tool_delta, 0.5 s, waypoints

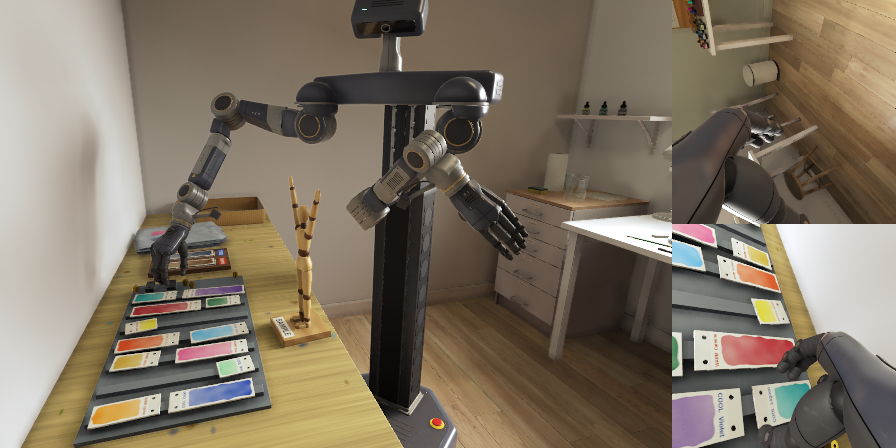R -449 455 1054, -2 100 -2, -36 -3 -93, 57, tips 15 11 125, 23 83 125, 6 82 126, -9 40 66, -21 39 60. L 337 257 823, 63 65 42, -31 -29 91, 96, tips 15 12 123, 21 -106 124, 4 -106 125, -13 -107 122, -28 -104 102. Base. Camera 533, 0 27 96, 100 -1 0

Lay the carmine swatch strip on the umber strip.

R545559526499503427501t500500499i500499500m500500500r500500499l500500500 L500500499 B500500500
